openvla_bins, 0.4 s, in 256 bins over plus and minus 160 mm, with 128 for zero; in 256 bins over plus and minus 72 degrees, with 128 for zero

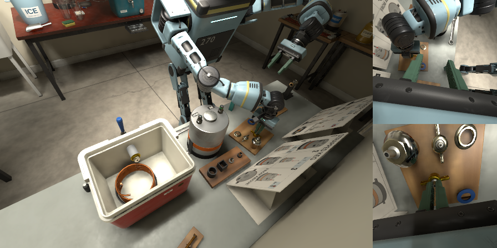R 377 35 959, -6 64 76, -71 -56 42, 6. L 410 -257 841, -62 74 26, -56 -65 52, 48. Base. Camera 1542, 6 -65 -76

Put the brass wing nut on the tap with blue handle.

129 121 119 128 127 127 0 128 128 128 128 128 128 111 128 128 128
